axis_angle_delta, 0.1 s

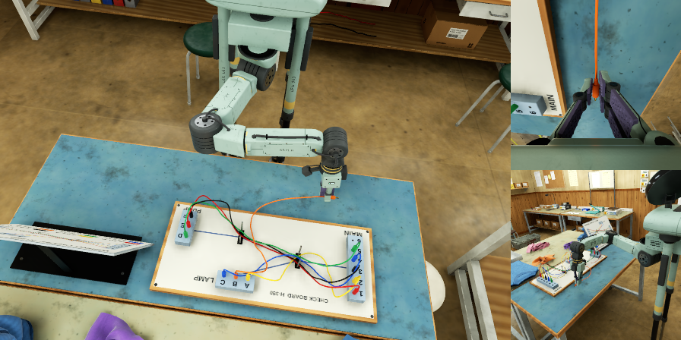R 596 292 858, 4 13 -99, -99 -9 -5, 11. Base. Camera 1247 90 1860, -58 -3 -82, -14 99 5

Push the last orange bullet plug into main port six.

position: -1.5 4.6 4.7; rotation: 0.17 -0.75 0.64 5.5; gripper: 0.0
base: 0.0 0.0 0.0
